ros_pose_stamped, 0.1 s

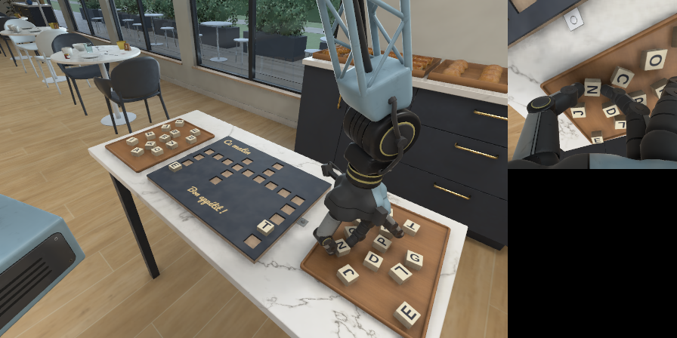R 461 -461 35, 0 -1 -100, 67 -74 1, 27, tips 0 -26 176, 30 124 157, 0 24 179, -30 124 157. Camera 58 -404 485, 76 29 -58, 36 -93 1
pose: {position: {x: 0.4607, y: -0.4614, z: 0.0346}, orientation: {x: 0.933, y: 0.360, z: -0.001, w: 0.004}}
gripper: {position: 0.0272}
thumb: {thumb_x: 0.0000, thumb_y: -0.0262, thumb_z: 0.1763}
index: {index_x: 0.0303, index_y: 0.1244, index_z: 0.1573}
middle: {middle_x: 0.0000, middle_y: 0.0243, middle_z: 0.1786}
ring: {ring_x: -0.0303, ring_y: 0.1244, ring_z: 0.1573}

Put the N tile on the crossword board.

pose: {position: {x: 0.4607, y: -0.4615, z: 0.0384}, orientation: {x: 0.933, y: 0.360, z: -0.001, w: 0.004}}
gripper: {position: 0.0121}
thumb: {thumb_x: 0.0000, thumb_y: -0.0251, thumb_z: 0.1760}
index: {index_x: 0.0303, index_y: 0.1204, index_z: 0.1603}
middle: {middle_x: 0.0000, middle_y: 0.0205, middle_z: 0.1765}
ring: {ring_x: -0.0303, ring_y: 0.1204, ring_z: 0.1603}
